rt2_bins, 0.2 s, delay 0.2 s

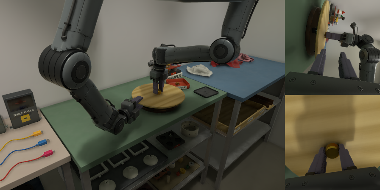R 362 -87 75, 0 0 -100, 29 -96 0, 33. L 234 86 103, 60 -80 -2, 1 -2 100, 34. Base. Camera -534 423 569, 81 -37 -45, -42 -91 1

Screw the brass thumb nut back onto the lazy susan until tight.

0 128 129 128 128 128 128 137 128 128 128 128 128 128 163 128 128 128
